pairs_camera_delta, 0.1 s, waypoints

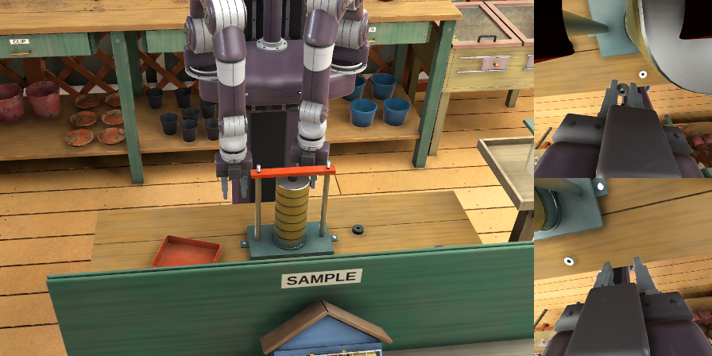R -89 39 1704, -1 79 62, -99 6 -10, 40. L 109 10 1676, -2 80 61, -98 -13 14, 20. Base. Camera 1168, 2 -79 -62

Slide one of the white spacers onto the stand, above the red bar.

R: position x=+0 y=+1 z=+0 rotation rx=+0.1 ry=+0.2 rz=+0.4 | L: position x=+3 y=-15 z=-14 rotation rx=+0.0 ry=+2.0 rz=+1.4 grip=-9 | base forward=+0 left=+0 turn_left=+0.0
